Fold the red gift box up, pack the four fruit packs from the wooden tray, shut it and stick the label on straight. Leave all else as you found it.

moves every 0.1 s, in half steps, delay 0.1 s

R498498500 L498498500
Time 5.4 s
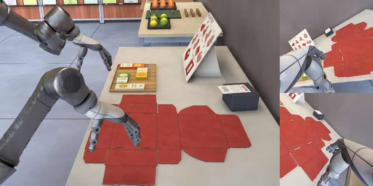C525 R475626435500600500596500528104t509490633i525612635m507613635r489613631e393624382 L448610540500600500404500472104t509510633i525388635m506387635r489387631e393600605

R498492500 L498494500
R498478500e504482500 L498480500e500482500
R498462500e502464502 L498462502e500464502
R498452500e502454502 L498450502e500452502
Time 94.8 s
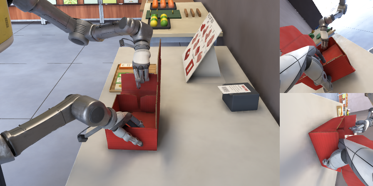C525 R493648466569571488509509599004t519551632i523571634m506571633r488570631e384614403 L492627533500600496501504600031t514483623i517419623m507453580r489456571e427592615

Rt504532481 L491494410530500500500t501494499
Rt504532481 L492506424524500499500
Rt504532481 L497502486506500500500t501493499
Rt504532481 L505494556486500501500r500501501
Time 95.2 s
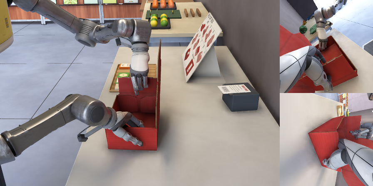C525 R493648466569571487509509599003t519552632i523571634m506571633r488570631e384614404 L491627523500600509501491600031t514483622i517419623m507453580r489456571e435591605

Rt504532481r500497499 L509496598470500500500t502491499
Rt504532481 L509506606466500500500
Rt504532481 L509514598468500502500
Rt504532481 L508512584474500501500
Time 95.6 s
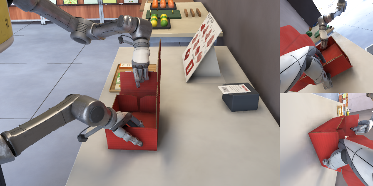C525 R493648466569571487509509599004t519551632i523571634m506571633r488570630e384614403 L493627541500599488501512599023t516475621i517419623m507453580r489457572e424591619

Rt504532481 L506492568480500501500t500503500
Rt504532481 L507468558486500499500t499505501
Rt504532481 L509448554488500497500
Rt504532481 L513440553488502493500
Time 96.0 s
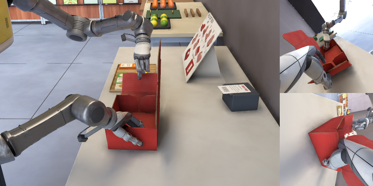C525 R493648466569571487509509599004t519551632i523571634m506571633r488570630e384614403 L495621555502597475502525597027t515479622i517419623m507453580r489457572e419589627

Rt504532481 L521440559485502487500
Rt504532481 L525446561483502485500
Rt504532481 L516466539487502489500
Rt504532481
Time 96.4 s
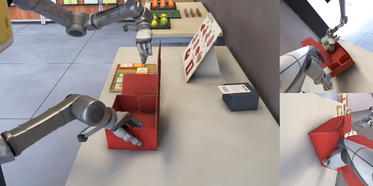C525 R493648466569571487509509599004t519551632i523571634m506571633r488570630e384614403 L499612565510593466505534594027t515479622i517419623m507453580r489457572e417585631

Rt504532480 L500500498
Rt504532481
Rt504532481
Rt504532481
Rt504532481 Lt500501501i500498502m500500501
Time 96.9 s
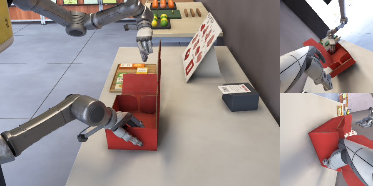C525 R493648466569571487509509599004t519551632i523571634m506571633r488570630e384614403 L499612565510593465506534594028t515480623i517419623m507453580r489457572e417585631

Rt504532481 Lt499506506i501491508m499499512r500501505
Rt504532481 Lt496516511i502480512m498490534r499499525
Rt504532481 Lt495525510i504475509m499460550r498471553
Rt504532481 Lt496522504i506480503m500444540r498441553
Rt504532481 Li506491500m501453519r500441531
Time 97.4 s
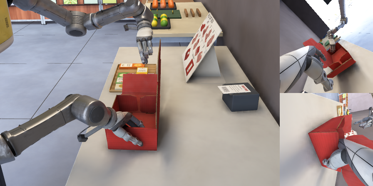C525 R493648466569571487509509599004t519551632i523571634m506571633r488570630e384614403 L499612565510593465506534594083t510503635i521391635m505418632r487432626e417585631

Rt504532481 Lt499507498i504497499m501474502r501462506
Rt504532481 Li502499500m501486500r501482498
Rt504532481 Lr501489499
Rt504532481
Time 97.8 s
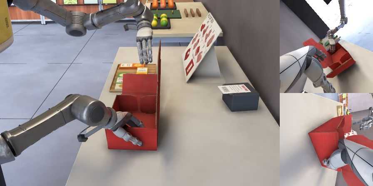C525 R493648466569571487509509599004t519551632i523571634m506571633r488570630e384614403 L499612565510593465506534594104t509510633i525387635m506390635r488391632e417585631

Rt504532481
Rt504532481 L498500506498500500500t501494501i500503501m500502500r500503500
Rt504532481 L496510530492502500500t501491501i500506501m500506500r500507500
Rt504532481 L495520552486502499500t502489501i500509500m500509500r500510500
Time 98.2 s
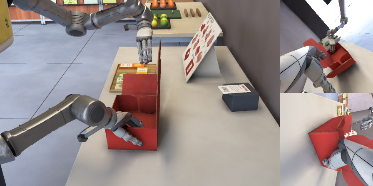C525 R493648466569571487509509599004t519551632i523571634m506571633r488570630e384614403 L499612566510593464506535593102t509507633i525389635m507388635r489389631e416586632

Rt504532481 L493526560484502499500t502489500i500510500m500511500r500511500
Rt504532481 L495530554484502501500t502489500i500509499m500511500r500511500
Rt504532481 L496538538486502501500t502489500i500510500m500511500r500511500
Rt504532481 L497548522488502501500t502490500i500510500m500511500r500510500
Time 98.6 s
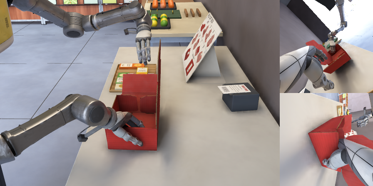C525 R493648466569571487509509599004t519551632i523571634m506571633r488570630e384614403 L498619578510587453508547588071t512491634i525404635m507404635r489405631e413588632

Rt504532481 L496556508490500501500t502489500i500510500m500511500r500510500
Rt504532481 L498560496490500501500t502490500i500511500m500511500r500511500
Rt504532481 L497560486492500500500t501492500i500511500m500510500r500506500
Rt504532481 L499554476494500500500t500495500i500504500m500502500r500505500
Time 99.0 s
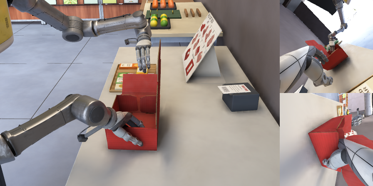C525 R493648466569571487509509599004t519551632i523571634m506571633r488570630e384614403 L497629579509584446508553584048t514480634i525416636m507416636r489416631e413593627

Rt504532481 L496548468496500500500t500503500i500501500m500501500r500501500
Rt504532481 L496544460496500500500t500501500i500502500m500502500r500503500
Rt504532481 L496540456t500494499i500505499m500503499
Rt504532481 L496532452496500500500t502478495i499512497m500506498
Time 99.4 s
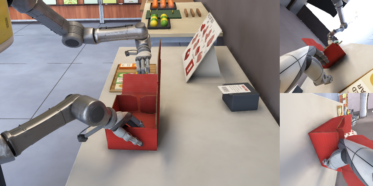C525 R493648466569571487509509599004t519551632i523571634m506571633r488570630e384614403 L497640571509582443508557582041t514478634i525421635m507420635r489420631e413598621

Rt504532481 L495510446496500500500t500500501i501500500m500501500
Rt504532481 L493490440494500500500t499506501i500497501
Rt504532481 L493474440
Rt504532481 L493470442496500500500
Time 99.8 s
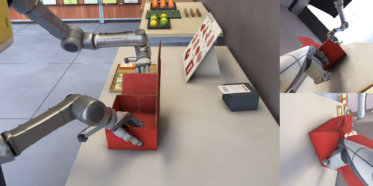C525 R493648466569571487509509599004t519551632i523571634m506571633r488570630e384614403 L496640560509580440507559580038t514476634i525422635m507422635r489420631e412602618

Rt504532481 L495466442i500499500
Rt504532481 L495468442
Rt504532481 L495472440
Rt504532481 L495478438
